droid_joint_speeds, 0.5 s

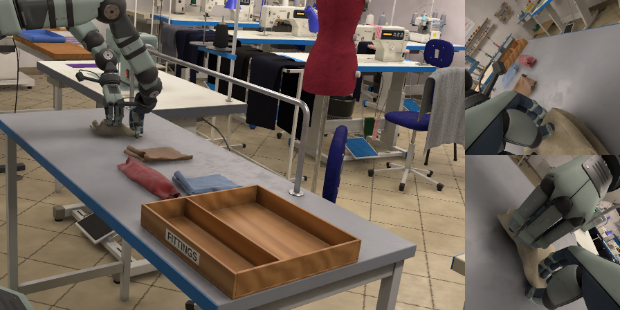R joints 106 16 12 80 -25 -22 -78, 541 -122 834, 2 4 -100, 25 97 4, 24, tips 13 22 104, 18 58 105, 3 59 105, -11 57 102. L joints 106 -3 37 80 -2 -25 -83, 468 -90 865, -1 1 -100, 12 99 1, 0, tips 13 -35 102, 17 -48 104, 3 -48 104, -10 -45 103. Torso joints 748. Base. Camera -321 -1731 1354, 59 75 -30, 80 -59 9

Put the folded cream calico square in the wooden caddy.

[0.00, 0.00, 0.00, 0.00, 0.00, 0.00, 0.00, 0.92, 0.002, 0.019, -0.005, -0.002, -0.012, -0.002, 0.000, -0.008, -0.001, 0.000, -0.005, 0.000, 0.00, 0.00, 0.00, 0.00, 0.00, 0.00, 0.00, 1.00, 0.000, 0.000, 0.000, 0.000, 0.000, 0.000, 0.000, 0.000, 0.000, 0.000, 0.000, 0.000, 0.000, 0.000, 0.000, 0.000]
